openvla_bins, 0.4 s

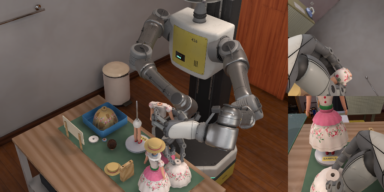R 133 266 1529, 23 97 7, -92 24 -32, 12, tips 15 28 134, 17 65 135, 7 47 77, -11 44 69. L 61 52 1277, -47 -47 75, 88 -28 37, 24, tips 15 -28 134, 26 -68 135, 7 -70 135, -11 -47 60. Base. Camera 1239, -1 -80 -61

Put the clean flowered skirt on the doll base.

128 119 120 128 128 128 0 128 130 128 128 128 129 128 128 125 128 128 125 128 128 128 128 128 128 23 128 128 128 128 128 128 128 128 128 128 128 128 128 128 128
